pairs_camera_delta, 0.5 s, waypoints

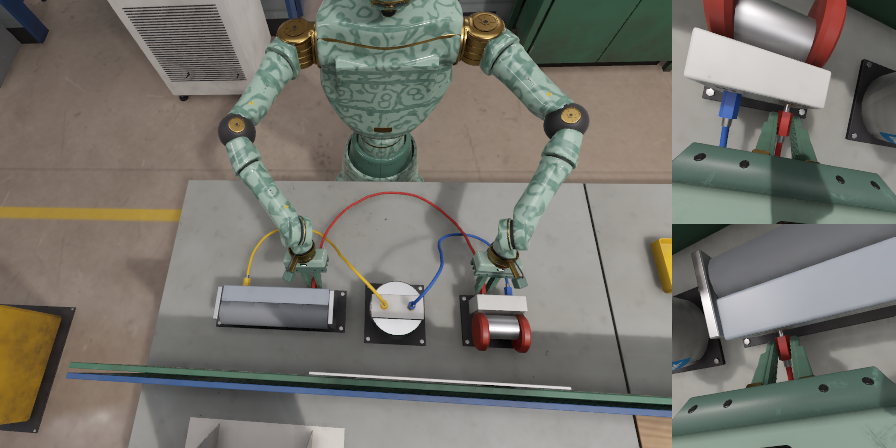R -63 167 1067, 18 72 68, -97 3 23, 18. L 403 174 1022, -7 72 69, -100 -7 -3, 18. Base. Camera 1104, -8 -37 -92

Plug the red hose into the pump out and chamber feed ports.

R: position x=+0 y=+1 z=+0 grip=-18 | L: position x=+0 y=+5 z=-1 rotation rx=-0.2 ry=+0.0 rz=+0.0 grip=-18 | base forward=+0 left=+0 turn_left=+0.0
